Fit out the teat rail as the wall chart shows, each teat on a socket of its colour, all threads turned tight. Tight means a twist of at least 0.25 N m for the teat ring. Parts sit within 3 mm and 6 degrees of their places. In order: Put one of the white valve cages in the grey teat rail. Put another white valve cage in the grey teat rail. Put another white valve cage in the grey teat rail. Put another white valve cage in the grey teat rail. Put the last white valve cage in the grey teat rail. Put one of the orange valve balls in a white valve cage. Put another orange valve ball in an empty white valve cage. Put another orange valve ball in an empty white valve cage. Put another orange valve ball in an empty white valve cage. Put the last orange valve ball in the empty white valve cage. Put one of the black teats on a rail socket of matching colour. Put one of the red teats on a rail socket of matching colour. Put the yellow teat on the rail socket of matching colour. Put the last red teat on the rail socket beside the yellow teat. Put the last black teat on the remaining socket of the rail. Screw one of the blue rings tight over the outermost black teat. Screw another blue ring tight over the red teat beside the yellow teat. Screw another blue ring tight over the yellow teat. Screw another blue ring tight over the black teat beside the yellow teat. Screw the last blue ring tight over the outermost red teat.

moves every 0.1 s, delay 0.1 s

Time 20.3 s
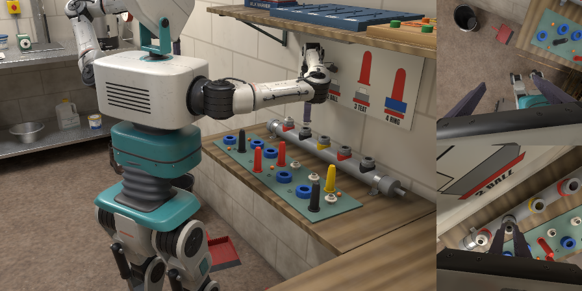C524 R583644628500600500482500402020e570587555 L443597644500600500584500446128e369541649

R500512501500485500500
R500511500500482500500
R500510500500483500500
R500506500500490500500
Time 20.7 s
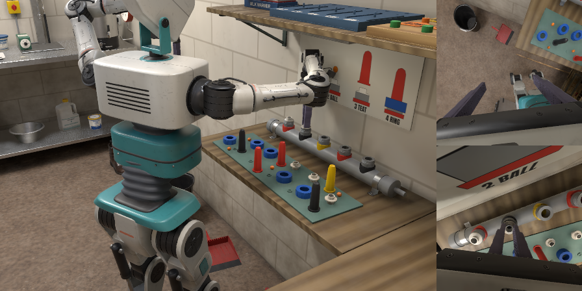C524 R583649628500600500501500400020e570590555 L443597644500600500584500446128e369541649

hold
hold
R500500500500500500515
hold
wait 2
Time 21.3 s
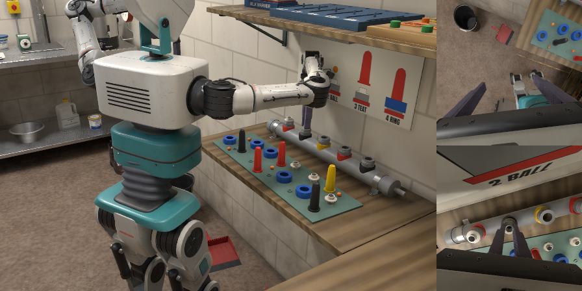C524 R583650628500600500510500400020e570591555 L443597644500600500584500446128e369541649

hold
hold
R499498500
R499490498e501493497
R498482495e502490495
